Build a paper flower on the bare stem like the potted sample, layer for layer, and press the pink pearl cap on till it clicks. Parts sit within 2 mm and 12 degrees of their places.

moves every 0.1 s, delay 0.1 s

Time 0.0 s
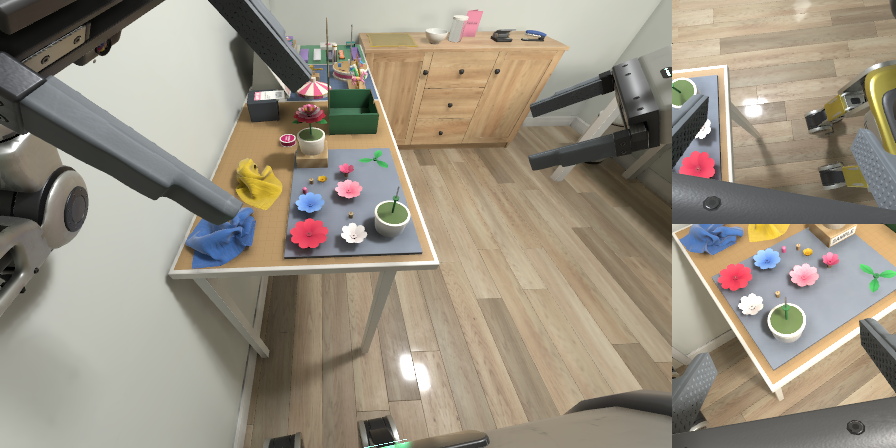C549 R569546332433563538539486591110e621559259 L491520286565576497476517404110e423543295

hold
B505500497
B517500489
B533499480
B545499472
B551499468
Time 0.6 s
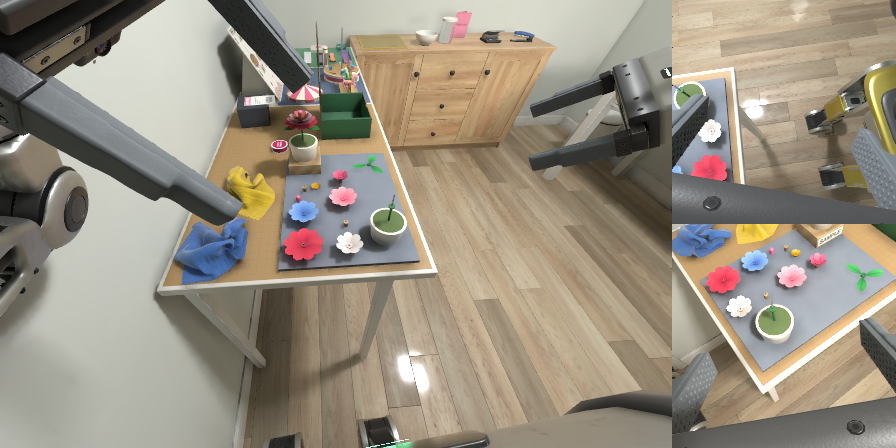C549 R569546332433563539539486591110e621559259 L491520286564576497476517404110e423543295

R501500500 B550499469
B543499474
R500500499 B530499481
B514499491
hold
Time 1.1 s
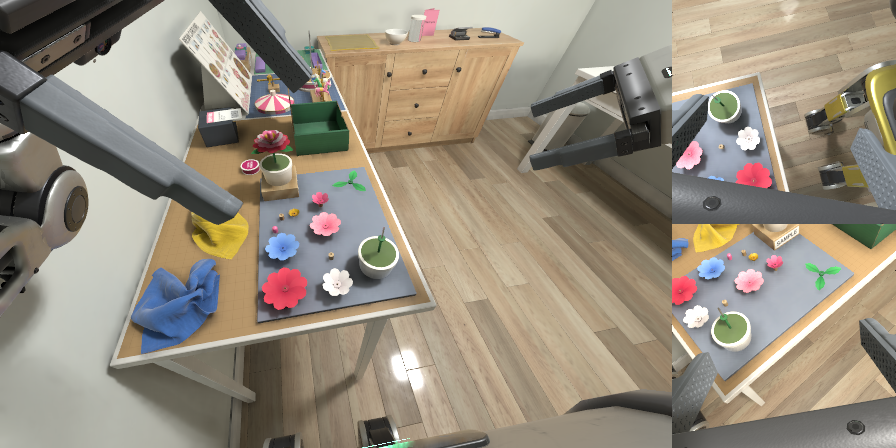C549 R569546332433564538539487591110e621559258 L491520286564576497476516404110e423542294

hold
hold
hold
hold
R500500500
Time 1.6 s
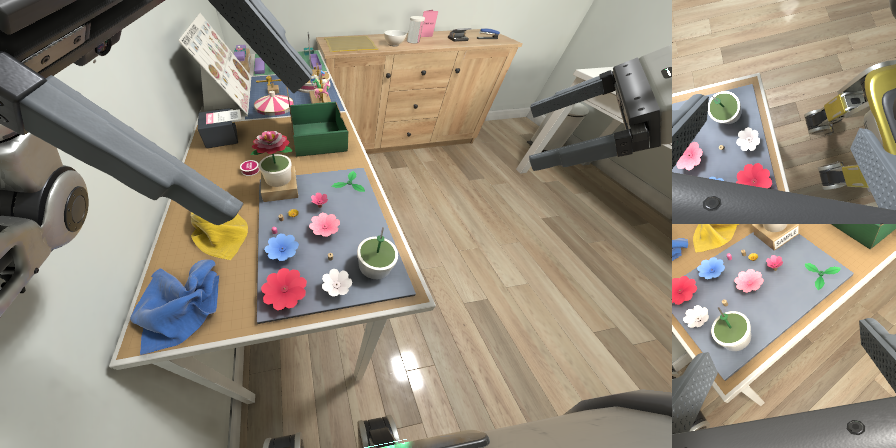C549 R569546332433563538539486591110e621559259 L491520286564576497476517404110e423543295

hold
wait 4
R499501502499500501500
R497503505499501503500
R496505508498501504500e497504504
R494507510497501505500e495506507
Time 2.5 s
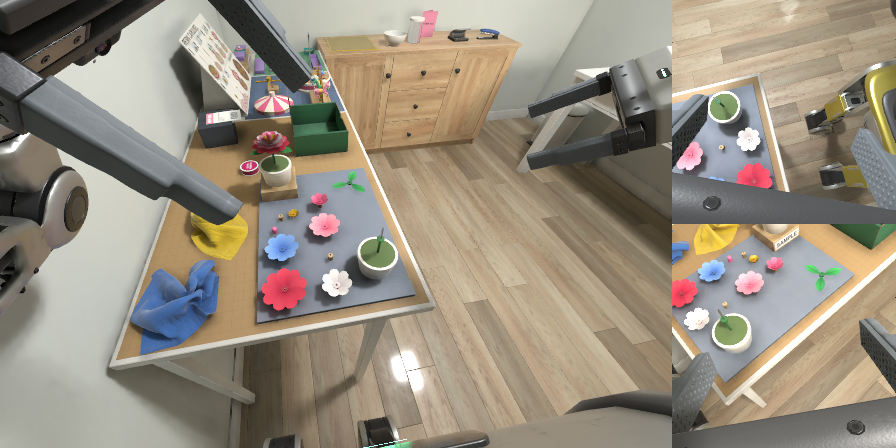C549 R568547334431562538540489591110e620560260 L491520286564576497476517404110e423543295

R492508513496502506500e494507509
R490510516495502507500e493507510
R487512518495502508500e492508511
R484515520494502509500e491508513
R481517522493503509500e489508515
